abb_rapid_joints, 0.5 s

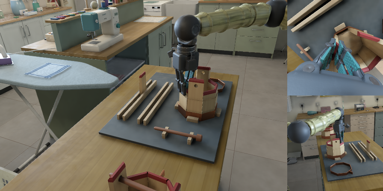R joints 99 52 85 103 -84 -91 -76, 750 -262 125, 0 0 -100, -80 -60 -1, 9. Torso joints 596. Camera 670 530 532, 26 -84 -48, -96 -27 -5
MoveAbsJ [99.2,52.0,84.9,102.6,-84.1,-90.6,-76.5], vmax, fine, tool0;
g_MoveTo 8.7;
Set_torso [595.5];

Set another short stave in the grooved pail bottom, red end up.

MoveAbsJ [99.2,52.0,84.8,102.8,-84.2,-90.5,-76.4], vmax, fine, tool0;
g_MoveTo 29.9;
